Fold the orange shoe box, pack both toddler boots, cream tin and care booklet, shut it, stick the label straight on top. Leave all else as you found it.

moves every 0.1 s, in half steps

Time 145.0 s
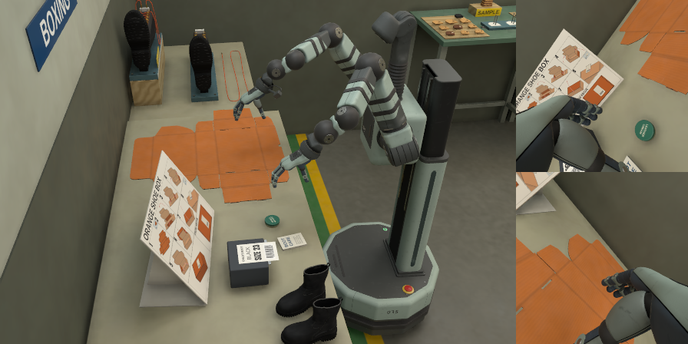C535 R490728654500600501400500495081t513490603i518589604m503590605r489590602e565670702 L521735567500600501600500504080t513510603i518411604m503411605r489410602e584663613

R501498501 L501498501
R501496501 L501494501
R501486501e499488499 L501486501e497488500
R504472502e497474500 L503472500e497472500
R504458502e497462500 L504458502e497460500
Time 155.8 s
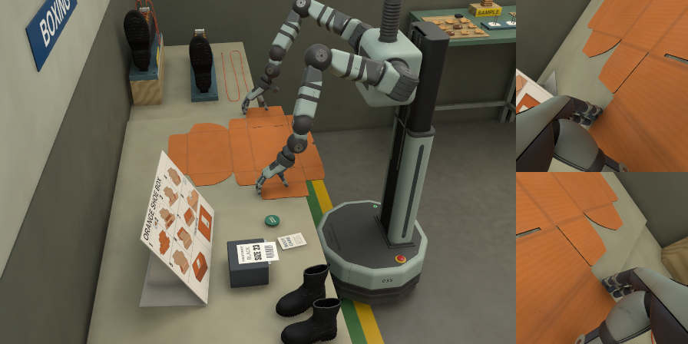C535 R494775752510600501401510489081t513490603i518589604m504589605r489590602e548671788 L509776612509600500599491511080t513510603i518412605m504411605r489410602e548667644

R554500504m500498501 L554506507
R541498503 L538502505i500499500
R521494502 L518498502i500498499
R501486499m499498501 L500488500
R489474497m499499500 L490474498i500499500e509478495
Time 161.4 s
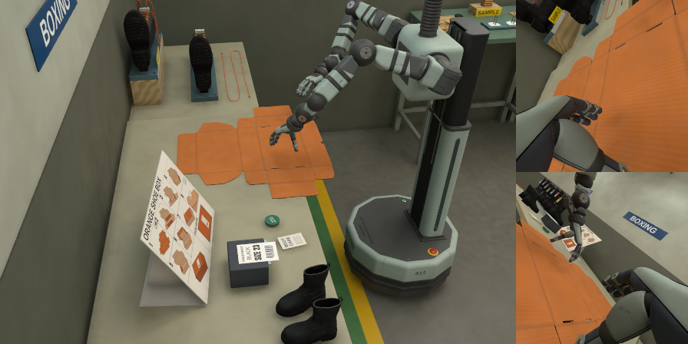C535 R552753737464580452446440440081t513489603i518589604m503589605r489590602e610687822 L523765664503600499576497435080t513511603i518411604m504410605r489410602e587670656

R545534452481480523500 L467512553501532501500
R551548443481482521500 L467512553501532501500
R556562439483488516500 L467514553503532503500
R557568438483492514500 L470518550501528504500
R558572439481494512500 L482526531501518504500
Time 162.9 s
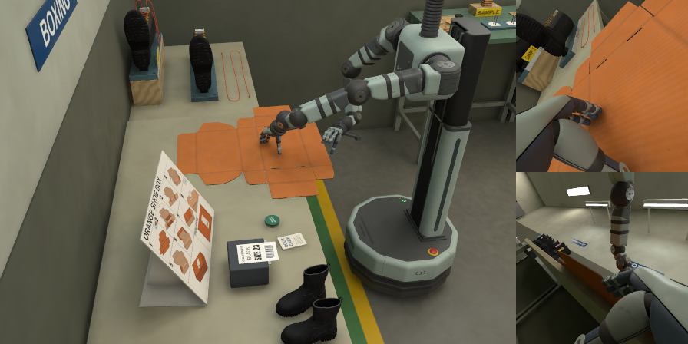C535 R574794704458550424476413456081t513489603i518589604m503589605r489590602e605744790 L512776680498600502551503414080t513511603i518411604m505411604r489410602e584703649

hold
R499500501 L507518499
R496502501 Lm497498501
Lt499499500m497498502
Lm496498502
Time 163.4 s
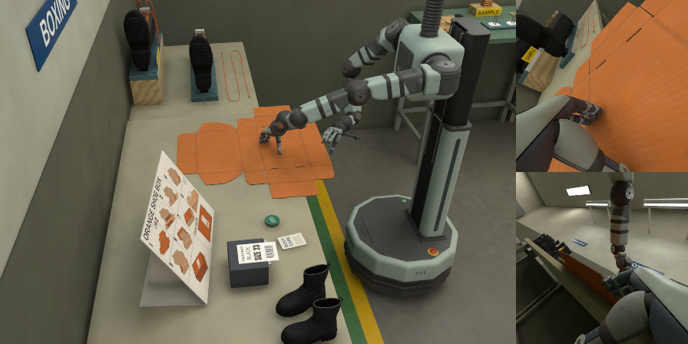C535 R574794704458550424476413456081t513489603i518589604m503589605r489590602e605744790 L512776680498600502551503414080t513511603i518411604m504412604r489410602e584703649

Lt499498501m496497502
R500500500
hold
Lm496496501
R493500498 Lt500499500
R473498492
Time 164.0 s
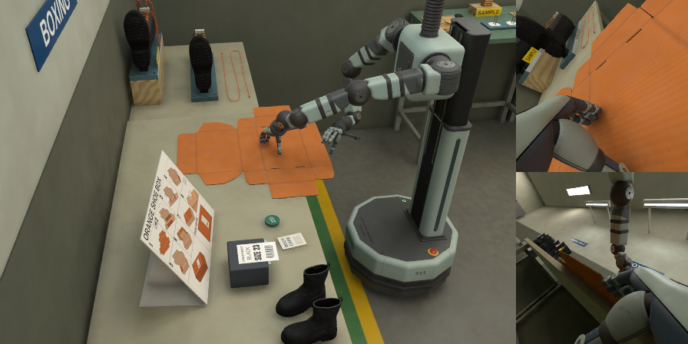C535 R574794704458550424476413456081t513489603i518589604m503589605r489590602e605744790 L512776680497600503550504414080t512510603i518411604m504412606r489410602e584703649

R454496486 Lm496495500
R445494483
R451488486501500499500 Lt501499500
R469468491503500497500
R489450497507500496500
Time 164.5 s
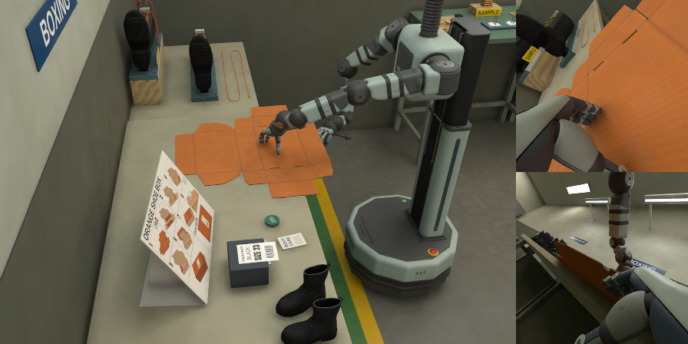C535 R563793701458551425475414456081t513489603i518589604m504589605r490590602e600741788 L511776680497600502551503414080t512509603i518411604m500407605r489410602e584703649

R494442500509500495500 Lm499501500
R490442498510500493500m499503499 Lt503500500m500501500
R483444500516500491500 Lt504499500m500501500
R476444498520500489500e475426537 Lt504498501m501502501
R470446498523500487500m499502500r500503499 Lt505496501m501502501
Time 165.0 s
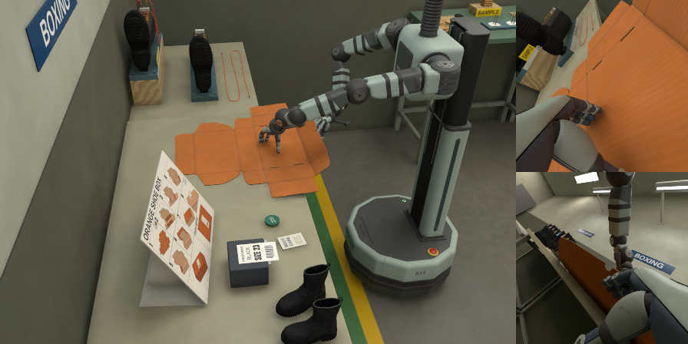C535 R561780702461561430470420447081t513489603i518589604m503590605r490587603e593725797 L511776680499600500551500414080t510510602i518411604m500408605r489410602e584702650

R466448496524500485500m500500501r500504498 Lt506495502m502503501
R461452496527500485500m500499500r499505498 Lt506494502
R455458496527498485500r498508497 Lt507494502m502504501
R452464496530498485500r497511497 Lt507495501m503505501
R449472496532500484500r497512497 Lt507496500
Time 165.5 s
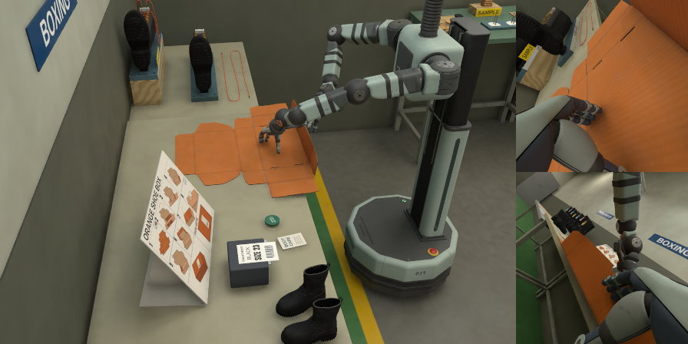C535 R552770702471579446462439431081t513489603i518589604m503590605r492583603e587706800 L511776680499600499551500414080t511509603i518410604m500407605r489410602e584702650

R448480494532502484500r496514496 Lt507498500m504507501
R449488496530502482500r496514496 Lt506498500m504508502
R456498497527502485500r495512496 Lt504499500m504509502
R465504498522502488500 Lm504509503
R479504498514502492500r495506498 Lt502498501m504509503
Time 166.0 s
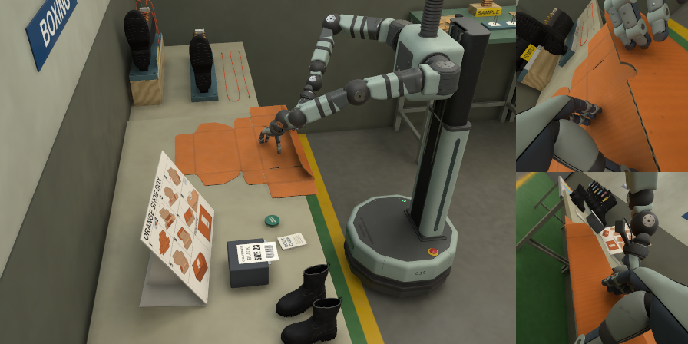C535 R541768702483594469455465418081t513489603i518589604m503590605r491593601e580692792 L511776680498600501551502414080t516508603i518410604m503408604r489410602e584703649

R489500500r494505499 Lt501498501m503509503
Rr495501500 Lt500498501m502509502
Rr495500500 Lm502509502
Rr495499500 L513520499t499498500m501509502
Rr495497501
Rr496496501 Lt498498500
Rr496496502
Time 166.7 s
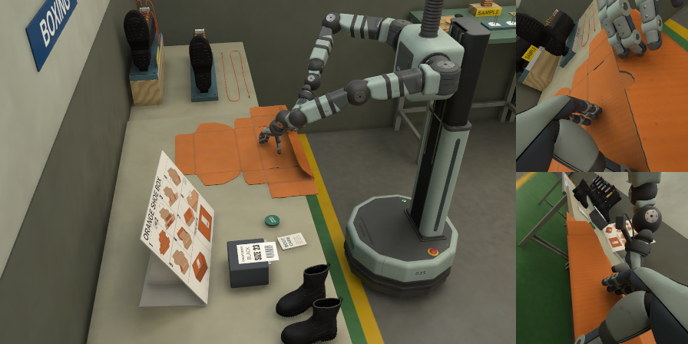C535 R540768702485595473455469417081t513490603i518589604m503590605r489595600e580691791 L511776680498600502551503414080t515508603i518410604m505410605r489410602e584703649

Rr496495502 Lm500508502
Rr496495502 Lt497497500
Rr497494502
Rr497494502 Lm500507502
Rr498494502 Lt497498501
R504506504497502500500r498493502 Lt497498501m499507503
R531502509487502507500e520528536
R557500520476500512500
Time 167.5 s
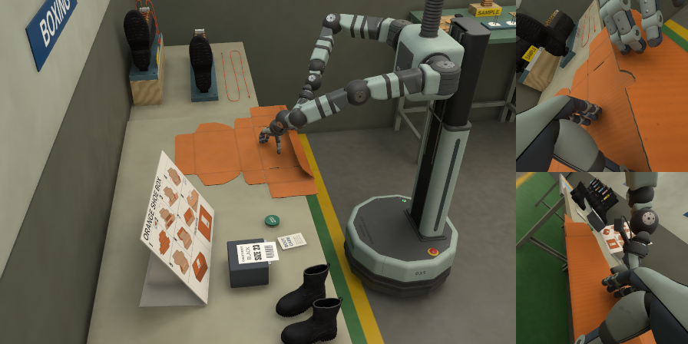C535 R542767702482593469455464418081t513490603i518589604m503590605r488589603e581693794 L511776680498600502551503414080t513507603i518410604m504411606r489410602e584703649

R568506537474500513500 Lt497498500
R565514554478502512500r500498500
R552516567486502508500 Lt498498500
R539514573491500503500r501501499 Lm499505501
R527514579497496500500r502504499
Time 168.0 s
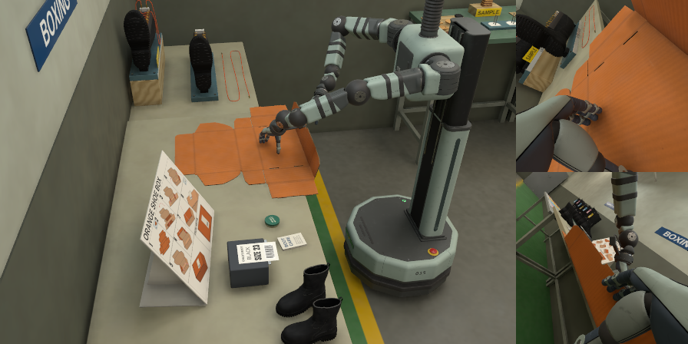C535 R555769714474585454459447426081t513490603i518589604m503590605r487586603e595701810 L511776680497600502551503414080t512507603i518410604m504412606r489410602e584703649

R523514580499492501500 Lt500498500
R515518580496480501500 Lm500504501
R510520578496470501500
R506522577496464501500r500501500
R507520568496464501500 Lt501499501
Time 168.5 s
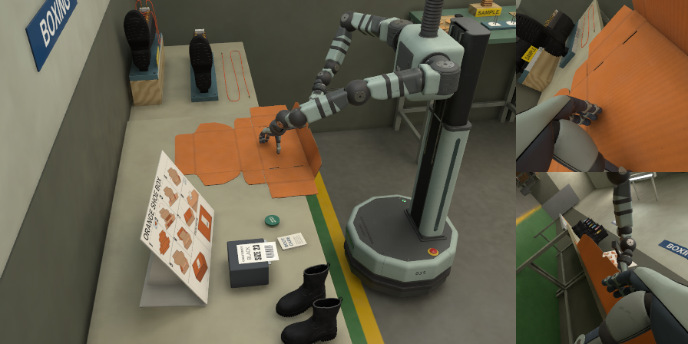C535 R560774737482583447475444421081t513489603i518589604m503590605r489590602e605699819 L511776680498600502551503414080t512507603i518410604m503411605r489410602e584703649

R503512541497476500500 Lt502499501
R501504513 Lm499504502
hold
Lm499503502
Lt502499500
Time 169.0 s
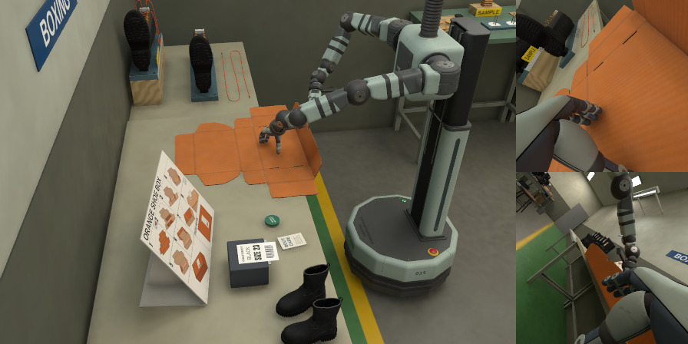C535 R561776742488582444483443420081t513489603i518589604m503590605r489590602e604699819 L511776680498600502551503414080t512506603i518410604m503411605r489410602e584703649

Lt503499500m499503502
R502498496
hold
R500500497
Lm499502501
Lt503499500
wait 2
Lt504499500
hold
Lt504500501
hold
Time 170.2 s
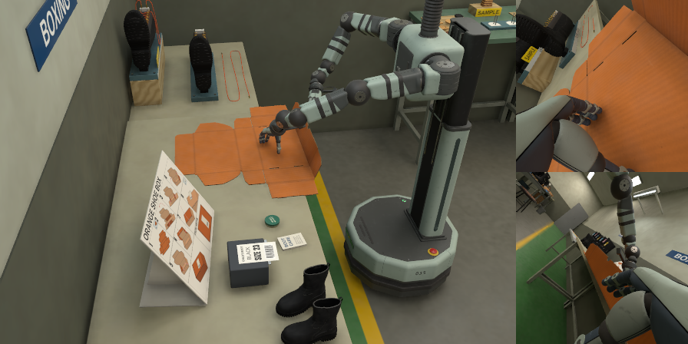C535 R561775742488582444483443420081t513489603i518589604m503590605r489590602e604699819 L511776680498600502551503414080t513506603i518410604m503411605r489410602e584703649

hold
Lm499501501
hold
hold
R490500515
R476502533500498500500e504508502
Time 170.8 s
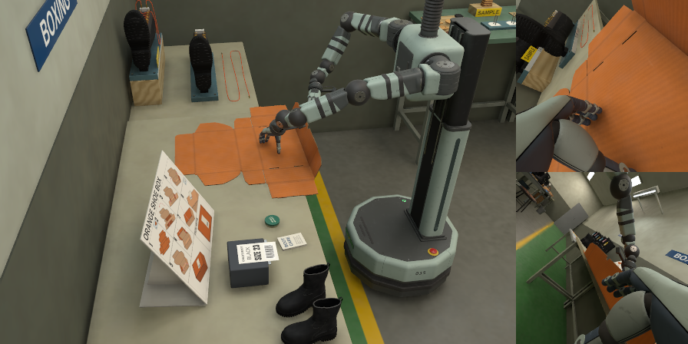C535 R560776743488582444483443420081t513489603i518589604m503590605r489590602e604699819 L511776680498600501551502414080t514506604i518410604m503411605r489410602e584703649

R471502542500496500500
R471500539
R467492529504498499500
R461482517509500497500 Lt502499500
R457476504514502498500 Lm499500502
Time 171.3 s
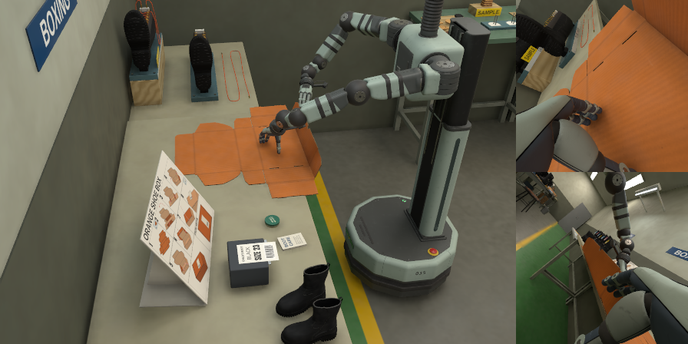C535 R550773752490584447484446417081t513489603i518589604m503590605r489590602e604699818 L511776680498600502551502414080t514506604i518410604m503411605r489410602e584703649

R459476497518504496500 Lt501499500
R458476493523504495500
R456474489527506494500
R457476483527506494500
R457478480527508494500 Lm499500501
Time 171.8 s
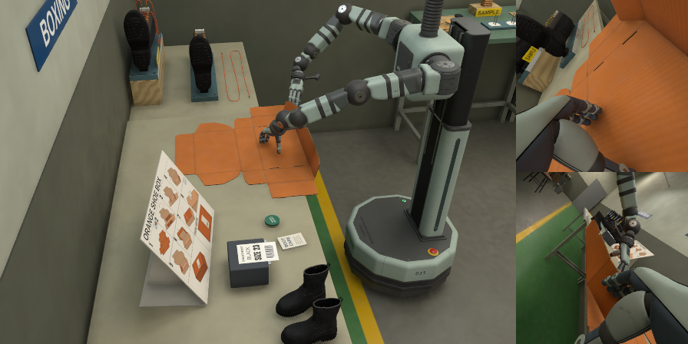C535 R540768750492594467478466409081t513489603i518589604m503590605r490589602e598689814 L511776680497600502551503414080t514506603i518410604m503411606r489410602e584703649

R460482478524508494500
R460484472521508494500
R464488465520506495500 Lm499500500
R467488459518506496500 Lt500499500
R473490457517506495500m500501500
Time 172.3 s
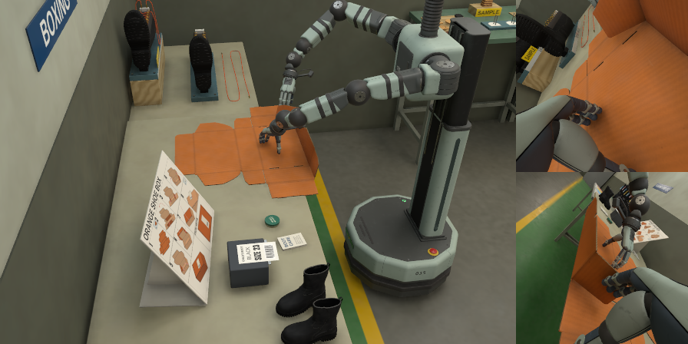C535 R530764743495599486471485406081t513489603i518589604m503589605r489590602e589681804 L511776680498600502551503414080t514507603i518410604m503411605r489410602e584703649

R482492454516506493500 Lt500499500
R493498452510500496500m500502500
R503504451504494499500m500501500
R514510454500490500500e485508478
R520514457500490500500i500502499e488514484
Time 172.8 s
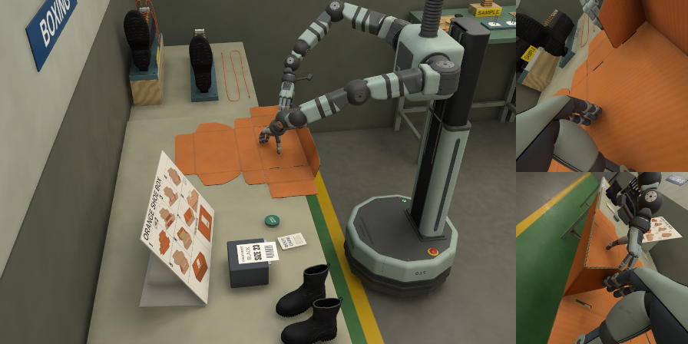C535 R530765731498600491473491404081t513489603i517588605m503590605r489590602e583679795 L511776680498600502551502414080t514507603i518410604m504410605r489410602e584703649

R522516465499492501500 Lm498500501
R522514471496492501500i501502499 Lt499499500
R523516478496494501500i501502499
R522516482496494501500
R523518487496494501500 Lm499500502
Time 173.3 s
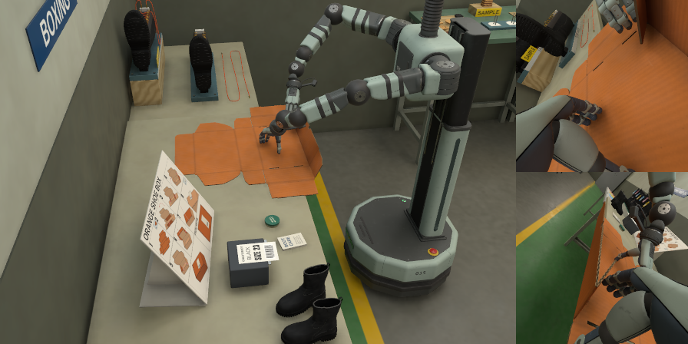C535 R536769725497599488479488403081t513489603i518590604m503590605r489590602e582682794 L511776680498600502551502414080t514507603i518410604m503410605r489410602e584703649

R520518489496494501500
R513512493497496500500i501500500
hold
Ri501499500
Ri500498500 Lm499499501
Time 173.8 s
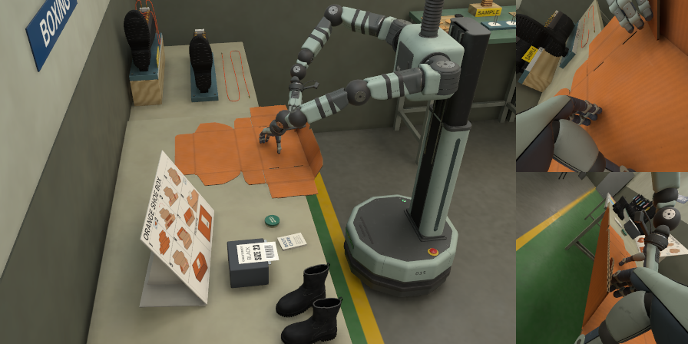C535 R538771724497599486482486403081t513489603i518589603m503590605r489590602e582683795 L511776680498600502551503414080t514507603i518410604m503410605r489410602e584703649

Ri500498501 Lt499499500
Ri500496501
Ri500495502
Ri500494502 Lt498499500
R500502500i500494502
R500502503i500494501
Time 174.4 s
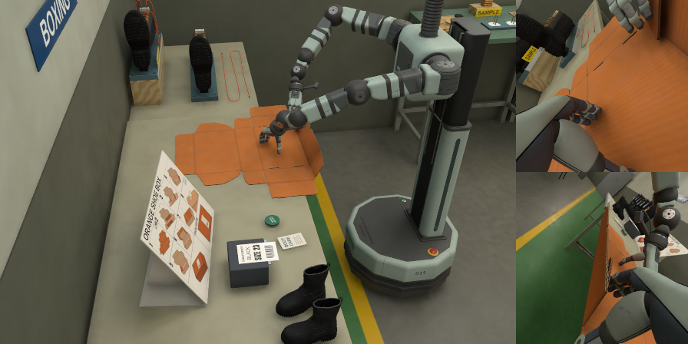C535 R538771724497599486481486403081t513489603i518585605m503590605r489590602e582683795 L511776680498600502551503414080t514506603i518410604m503410605r489410602e584703649

Ri500494501 Lm498500501
Ri500496501
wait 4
Ri500499500
hold
Ri501500500 Lm499500500
R496494501 L509512497
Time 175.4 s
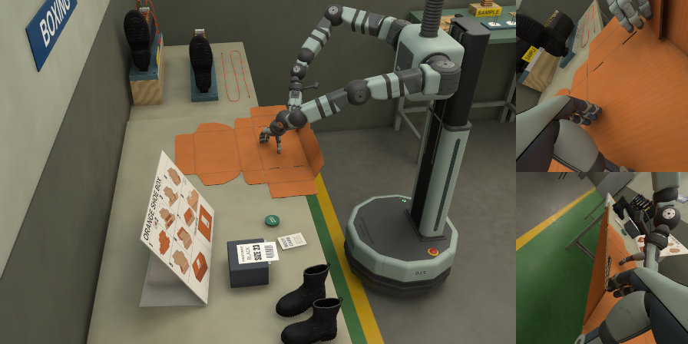C535 R538771724497599486481486403081t513489603i517579606m503590605r489590602e582683795 L511776680498600502551503414080t513506603i518410604m503410605r489410602e584703649

R484476507504504499500 L509488497
R473454512507506499500 L510460490497498497500t498499500m499500501
R474440513503506500500i500501500 L515434466504496504500t500503501
R484436515i500506499 L524424441511494509500t501504501m501500500
R488436517499504501500i500508498 L528426424514494509500
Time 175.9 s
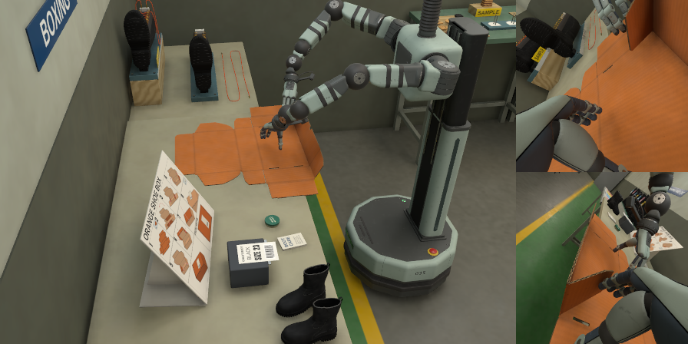C535 R533760728497599489478488403081t513489603i518581606m503590605r489590602e584676796 L513766674496600504553506416080t512509604i518410604m502410606r489410602e584685650

R487438512499506501500i500507498 L525434419517494509500t501502499
R486444502497508500500i500504499 L527448412515496508500t500501500
R488454481501512499500 L531462408515498508500
R492474445507520496500 L534476405513500507500
R497494409511528495500e468490437 L537486402511504506500
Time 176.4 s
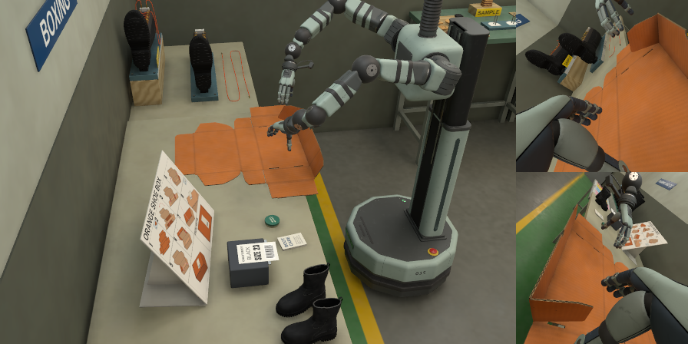C535 R529748725497599490468489406081t513489603i518589604m503590605r489590602e586669794 L520753652488598517555521419080t513510603i518410604m503410605r489410602e587675635

R499502394511530495500 L538496401510506505500
R499506394511528495500 L540500399510506505500e531536408
R500512398510524496500 L540498402508506506500e541538401
R503522401507520499500 L540498405508506506500e550550398
R504532405503512500500 L541500406511506506500e558566407
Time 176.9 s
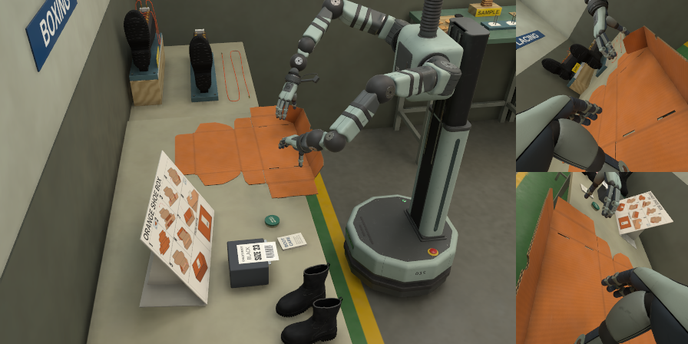C535 R529751698500600500446500416081t513489603i518589604m503590605r489590602e577669772 L528752626484595526549531418080t513510603i518410604m503410605r489410602e596683611

R504542414500508500500e478536416 L549504409511504506500e562572417
R503558428e484554427 L566514421511504506500e566556430
R507574449500502500500e489564442 L581526449513506507500e562534444
R504572475e490558460 L587528478514506509500e559506449
R503570497e494552479 L595538501514506506500e553500461
